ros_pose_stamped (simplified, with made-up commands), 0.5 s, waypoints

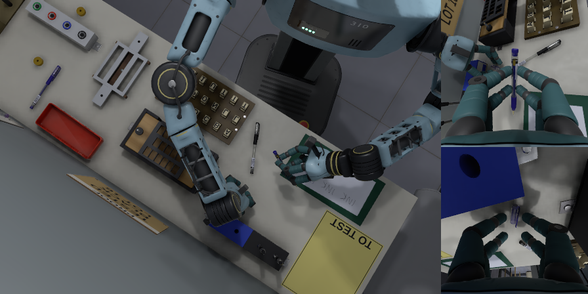R 510 -73 24, -22 12 -97, -49 -87 0, 23, tips 18 -20 131, 19 20 131, -19 20 131, -19 -20 131. L 400 19 103, 23 -72 -66, -87 15 -46, 3, tips 19 9 131, 19 -10 131, -19 -10 130, -19 9 130. Base. Camera 525 -109 1186, -11 -4 -99, -32 95 -1
right_pose: {position: {x: 0.5099, y: -0.0725, z: 0.0241}, orientation: {x: -0.960, y: 0.252, z: 0.121, w: 0.030}}
right_gripper: {position: 0.0230}
right_thumb: {thumb_x: 0.0184, thumb_y: -0.0196, thumb_z: 0.1313}
right_index: {index_x: 0.0186, index_y: 0.0195, index_z: 0.1312}
right_middle: {middle_x: -0.0186, middle_y: 0.0195, middle_z: 0.1311}
right_ring: {ring_x: -0.0186, ring_y: -0.0196, ring_z: 0.1310}
left_pose: {position: {x: 0.4004, y: 0.0187, z: 0.1026}, orientation: {x: 0.519, y: -0.748, z: 0.396, w: 0.124}}
left_gripper: {position: 0.0028}
left_thumb: {thumb_x: 0.0186, thumb_y: 0.0094, thumb_z: 0.1307}
left_index: {index_x: 0.0186, index_y: -0.0096, index_z: 0.1308}
left_middle: {middle_x: -0.0186, middle_y: -0.0101, middle_z: 0.1302}
left_ring: {ring_x: -0.0186, ring_y: 0.0090, ring_z: 0.1302}
base: {forward: 0.0000, left: 0.0000, turn_left: 0.000}

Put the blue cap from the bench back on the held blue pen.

right_pose: {position: {x: 0.5102, y: -0.0726, z: 0.0191}, orientation: {x: -0.960, y: 0.252, z: 0.120, w: 0.030}}
right_index: {index_x: 0.0186, index_y: 0.0194, index_z: 0.1312}
right_middle: {middle_x: -0.0186, middle_y: 0.0195, middle_z: 0.1312}
right_ring: {ring_x: -0.0186, ring_y: -0.0195, ring_z: 0.1311}
left_pose: {position: {x: 0.3927, y: 0.0045, z: 0.1160}, orientation: {x: 0.026, y: -0.872, z: 0.481, w: -0.086}}
left_gripper: {position: 0.0000}
left_thumb: {thumb_x: 0.0186, thumb_y: -0.0143, thumb_z: 0.1169}
left_index: {index_x: 0.0176, index_y: 0.0254, index_z: 0.1058}
left_middle: {middle_x: -0.0196, middle_y: 0.0239, middle_z: 0.1062}
left_ring: {ring_x: -0.0196, ring_y: -0.0230, ring_z: 0.1082}
base: {forward: -0.0001, left: 0.0003, turn_left: 0.000}
